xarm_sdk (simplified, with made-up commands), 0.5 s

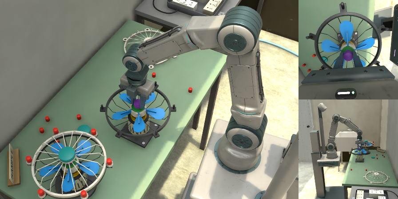R 444 -3 179, 0 0 -100, -99 16 0, 28. Base. Camera 97 746 1199, 24 -59 -77, -93 -37 0
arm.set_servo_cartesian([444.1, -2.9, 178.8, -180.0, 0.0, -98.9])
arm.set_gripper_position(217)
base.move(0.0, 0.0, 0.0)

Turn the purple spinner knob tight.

arm.set_servo_cartesian([443.6, -4.1, 177.7, -180.0, 0.0, -159.7])
arm.set_gripper_position(0)
base.move(0.2, 0.0, 0.0)
